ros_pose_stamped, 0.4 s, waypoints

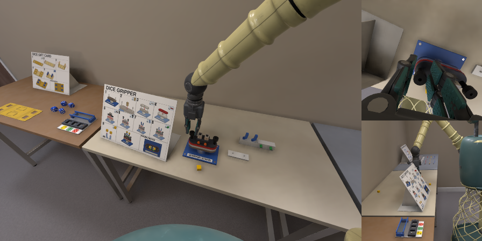R 631 -5 134, 0 0 -100, -18 -98 0, 29. Base. Camera 134 8 605, 76 7 -65, 9 -100 0
pose: {position: {x: 0.6306, y: -0.0047, z: 0.1336}, orientation: {x: 0.996, y: -0.088, z: -0.001, w: 0.002}}
gripper: {position: 0.0295}
base: {forward: 0.0000, left: 0.0000, turn_left: 0.000}

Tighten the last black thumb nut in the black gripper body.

pose: {position: {x: 0.6263, y: 0.0099, z: 0.1333}, orientation: {x: 0.925, y: 0.380, z: 0.000, w: -0.002}}
base: {forward: -0.0001, left: 0.0000, turn_left: 0.000}
